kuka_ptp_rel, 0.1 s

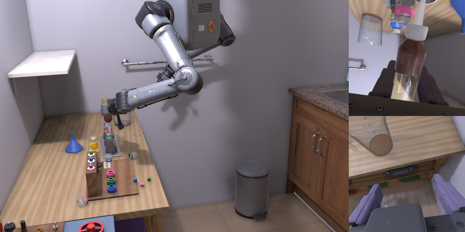R joints 0 65 -38 116 -25 -21 53, 403 -240 173, 48 43 -77, 67 -74 0, 94. L joints -48 10 27 119 -45 8 6, 295 297 209, 82 -45 -35, 50 87 6, 39. Torso joints 657. Base. Camera -899 1491 717, 53 -79 -31, -84 -55 -3

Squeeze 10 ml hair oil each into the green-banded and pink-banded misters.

L: GRIP(36.8)
